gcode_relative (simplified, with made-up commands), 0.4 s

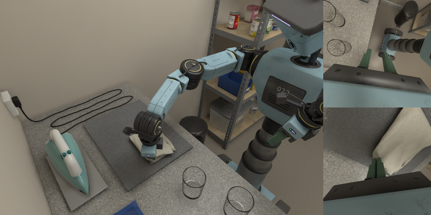R 597 -192 54, -11 -11 -99, -67 -72 16, 2. L 313 97 217, 1 -34 -94, -100 -4 0, 33. Camera 860 214 706, -47 -61 -64, -79 61 0

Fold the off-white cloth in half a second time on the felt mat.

T1 G91 G1 X-3.5 Y-4.2 Z-1.2 A-2.4 B1.9 C1.0 S3.6
